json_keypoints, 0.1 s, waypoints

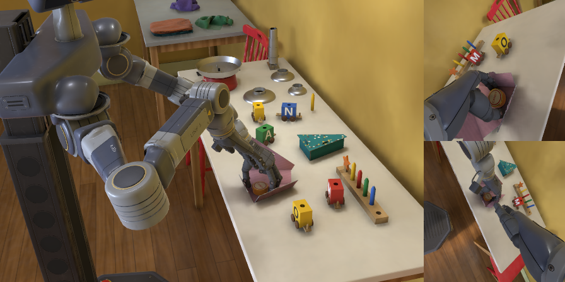R 382 -174 186, -24 -20 -95, 72 62 -31, 29, tips 56 104 75, 27 144 97, 5 151 106, -17 145 97, -40 123 85. L 488 3 21, 0 0 -100, -90 45 0, 54, tips 15 -12 125, 24 -81 125, 6 -81 125, -10 -40 64, -22 -40 56. Base. Camera 354 -1183 876, 0 86 -50, 100 -4 -6
{"right": {"points": [410.7, -149.8, 300.4, 365.0, -189.0, 193.9, 399.8, -158.7, 178.8], "thumb": [55.8, 103.7, 74.7], "index": [26.5, 143.7, 96.8], "middle": [4.5, 150.6, 105.7], "ring": [-17.4, 144.6, 97.3], "little": [-39.8, 122.5, 85.2]}, "left": {"points": [487.8, 2.7, 140.6, 455.0, 19.4, 20.5, 521.3, -13.7, 20.7], "thumb": [14.7, -11.9, 124.5], "index": [23.5, -80.8, 125.3], "middle": [6.5, -81.2, 125.2], "ring": [-9.8, -40.4, 63.5], "little": [-21.7, -39.9, 56.3]}, "base": [0.0, 0.0, 0.000]}

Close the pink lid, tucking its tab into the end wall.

{"right": {"points": [411.0, -150.0, 300.4, 364.8, -188.4, 193.7, 400.0, -158.6, 178.7], "thumb": [55.6, 103.5, 75.2], "index": [26.4, 143.4, 97.6], "middle": [4.5, 153.2, 101.9], "ring": [-17.3, 144.6, 97.3], "little": [-39.7, 122.5, 85.2]}, "left": {"points": [488.5, 3.4, 140.5, 454.7, 19.5, 20.6, 521.5, -13.7, 20.5], "thumb": [14.7, -11.7, 124.5], "index": [23.5, -81.0, 125.3], "middle": [6.4, -81.3, 125.2], "ring": [-9.8, -40.4, 65.1], "little": [-20.5, -38.8, 58.5]}, "base": [0.0, -0.3, 0.000]}
